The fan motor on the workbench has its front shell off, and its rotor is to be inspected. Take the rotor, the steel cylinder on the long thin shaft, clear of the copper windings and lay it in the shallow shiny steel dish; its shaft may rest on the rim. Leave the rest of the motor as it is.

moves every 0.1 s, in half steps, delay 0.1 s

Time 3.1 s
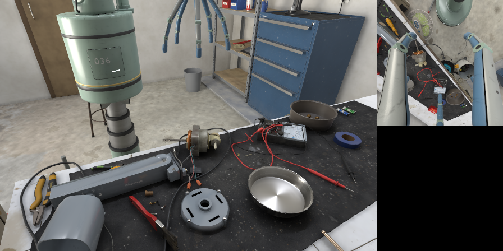C533 R506541430500600500593500536182t500400692i595469692m559581692r441581692l405469692e473427450

hold
R493506496504506498500t500506500i494502500m497495500r503495500l506502500
R483514489511518495500t500512500i489504500m493491500r507491500l511504500
R470522480518530491500t500511500i489503500m493491500r507491500l511503500
R460528473523538487500t500508500i490503500m494491500r506491500l510503500
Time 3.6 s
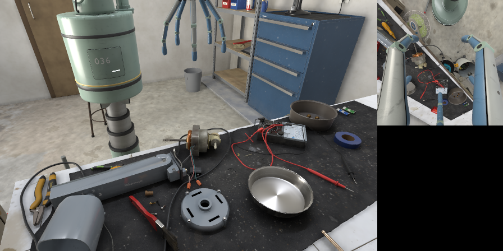C533 R504543429503600505596496527169t500410692i586472692m553573692r447573692l414472692e471428447

R455530470524542485500t500505500i490503500m494491500r506491500l510503500
R454532472526542486500t500505500i490503500m494491500r506491500l510503500
R455534474526542486500t500506500i490503500m494491500r506491500l510503500
R455536474526544486500t500508500i490503500m494491500r506491500l510503500
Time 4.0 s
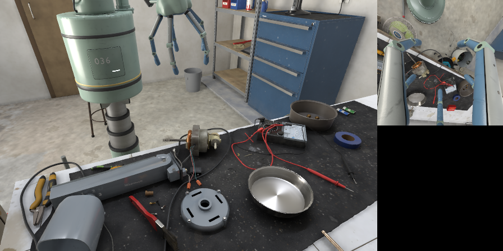C533 R496550424517596521599484496145t500418692i573476692m545562692r455562692l427476692e456434430

R456536473526544486500t500508500i490503500m494491500r506491500l510503500
R456536473523544487500t500509500i489503500m493491500r507491500l511503500
R456538473523544487500t500509500i489503500m493491500r507491500l511503500
R456538476526544486500t500509500i489504500m493491500r507491500l511504500
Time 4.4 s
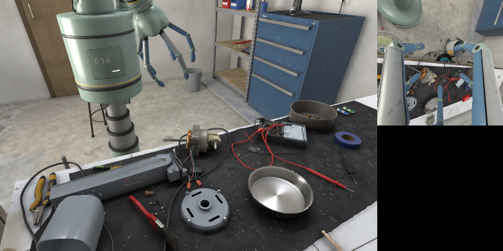C533 R488557419535589529589478461119t500429692i560480692m537551692r463551692l440480692e436445416

R456540476526542486500t500509500i489504500m493491500r507491500l511504500
R458540477526542486500t500509500i489504500m493490500r507490500l511504500
R460540478525544488500t500510500i489504500m493490500r507490500l511504500
R462542477525544488500t500509500i488504500m493490500r507490500l512504500e427566490
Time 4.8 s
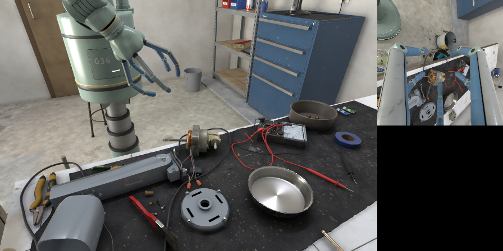C533 R480565414554578532570480431091t500441692i546485692m528539692r472539692l454485692e416460410

R463542476523544487500t500512500i488504500m493490500r507490500l512504500e434562487
R462546477525542488500t500512500i488504500m493490500r507490500l512504500e442564490
R465546477526542486500t500512500i488504500m492490500r508490500l512504500e446568495
R468548479526544486500t500513500i494502500m497495500r503495500l506502500e449570497
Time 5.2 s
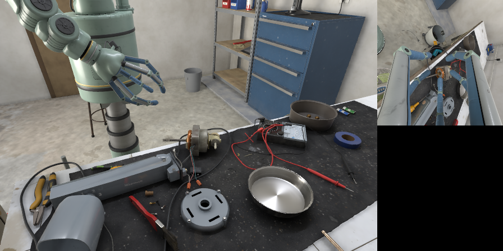C533 R473574409570566526542490410060t500456692i531490692m519526692r481526692l469490692e401474407

R472548481525544488500t500513500i495502500m497496500r503496500l505502500e455570499
R475550483525544488500t500513500e459572504
R481554482525544488500t500505498i490503497m494491497r506491497l510503497e468572505
R485554483524544485500t500514494i477507491m486480491r514480491l523507491e475578505
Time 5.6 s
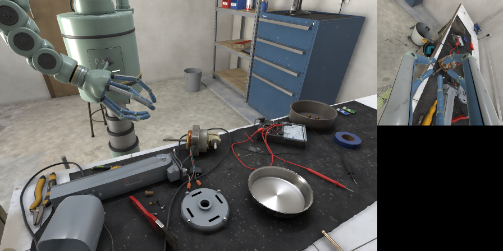C533 R468583404583554512511506401040t500473692i524492692m515521692r485521692l476492692e392489407

R494556487524544485500t500501500i501500500m501501500r499501500l499500500e484578509
R501556488525544488500i509497503l491497503e494578508
R508552491520534492500e510564507
R516546494511520495500e526552501
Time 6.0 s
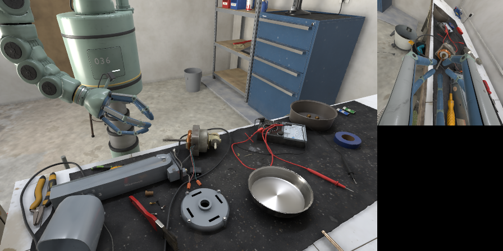C533 R468595400589545495482525405034t500475691i521493691m513518691r487518691l479493691e389506408

R515532496
R507514497
hold
hold
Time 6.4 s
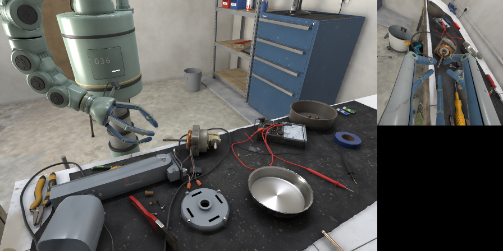C533 R470600399589544491477528407037t500475691i523492691m515520691r485520691l477492691e393514408

R503502499
R519516496
R536530493
R548530493
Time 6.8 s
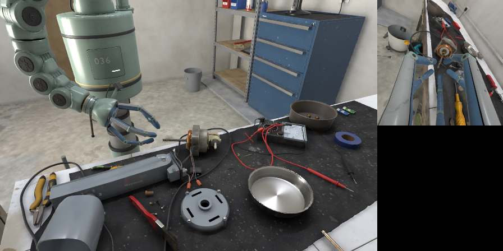C533 R473602398589544491477528407037t500475691i523492691m515520691r485520691l477492691e395515407

R555518493500500500500t500503500i498501500m499498500r501498500l502501500
R558510496t500505498i494502498m496495498r504495498l506502498
R557508495t500514496i482506494m489485494r511485494l518506494
R548506496t500503501i498501501m499498501r501498501l502501501
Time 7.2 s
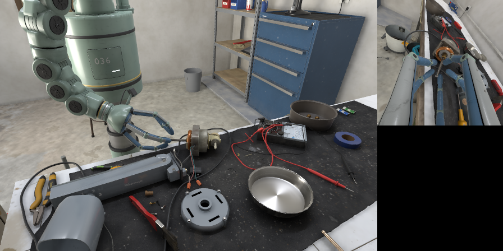C533 R484606397590544492478528407029t500479690i519494690m512516690r488516690l481494690e408519405

R538502497t500497502i504499502m503504502r497504502l496499502
R528500497t500504498i493502497m496494497r505493497l508503497
R518500498t500500501i502499501m501501501r499501501l499500501
R510500499t500499501i503499502l497499502
